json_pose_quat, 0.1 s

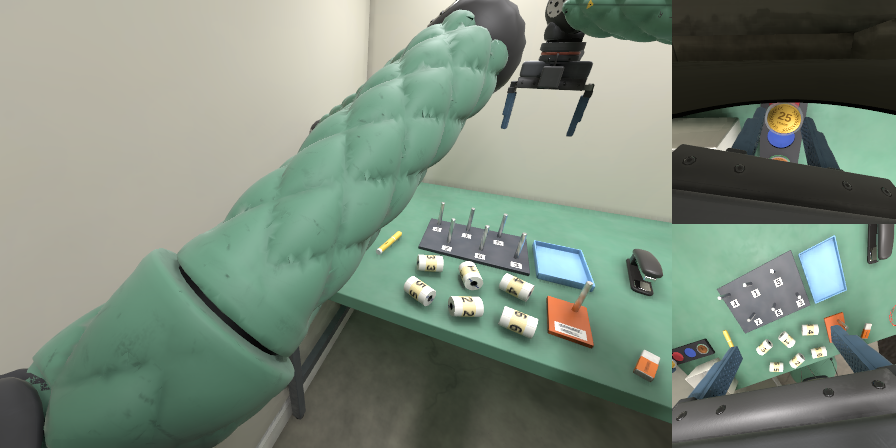R 907 116 338, 0 0 -100, 0 -100 0, 110. L 776 605 70, 0 5 -100, 100 -5 0, 45. Camera 136 58 471, 68 53 -50, 61 -79 -1
{"right": {"position": [0.907, 0.116, 0.338], "rotation": [0.001, 1.000, -0.001, -0.001], "gripper": 0.110}, "left": {"position": [0.776, 0.605, 0.070], "rotation": [0.020, -0.724, -0.689, -0.018], "gripper": 0.045}}

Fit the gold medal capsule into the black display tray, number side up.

{"left": {"position": [0.776, 0.609, 0.043], "rotation": [0.036, -0.724, -0.688, -0.036], "gripper": 0.041}}
